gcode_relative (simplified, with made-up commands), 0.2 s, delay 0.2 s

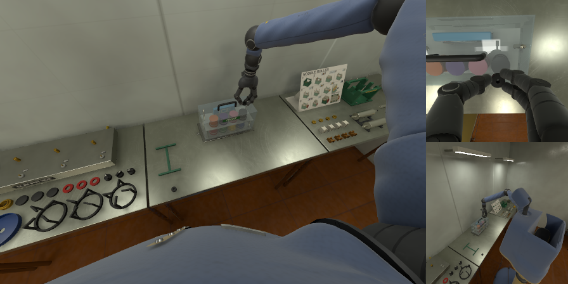R 885 -233 258, -1 0 -100, 18 -98 0, 16, tips 0 -21 176, 15 15 178, -15 20 178. Base. Head -2 54. Camera 132 -9 884, 58 -2 -81, -4 -100 0

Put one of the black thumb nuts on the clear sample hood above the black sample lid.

G91 G1 X19.0 Y-15.2 Z-6.5 A0.0 B0.0 C4.1 S1.5
